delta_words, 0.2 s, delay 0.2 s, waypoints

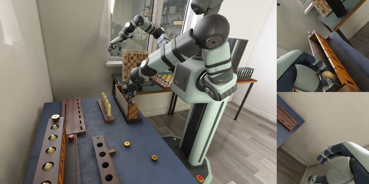R -149 172 1012, 1 100 0, -97 0 -24, 33, tips 13 16 105, 20 62 106, 6 62 105, -8 33 56. L -6 347 660, 6 100 7, 46 3 -89, 12, tips 12 -27 104, 18 -53 106, 3 -50 104, -8 -34 56. Base. Camera 463, 4 41 91, 99 -10 0

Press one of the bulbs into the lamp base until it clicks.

R left 1 ccw 1 close 1t500500500i500500500m500500500r500500500 L down 6 close 12t500491497i501505498m500504498r500499500 B500500500
